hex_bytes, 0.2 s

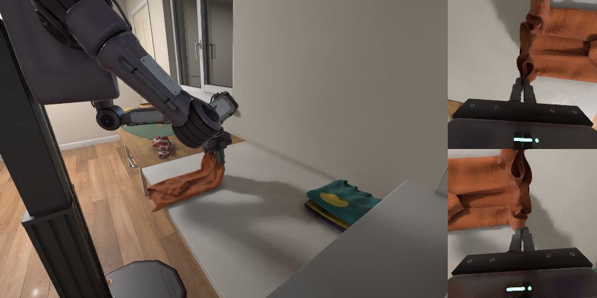R -15 387 781, 15 98 10, 82 -18 55, 4. L -89 389 908, 14 98 10, -82 17 -55, 5. Base. Camera 1305, 0 39 92, 100 1 0

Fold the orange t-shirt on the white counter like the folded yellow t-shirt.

80875271675D802800F3C7F98BF70F8C18167FCF3A800800800
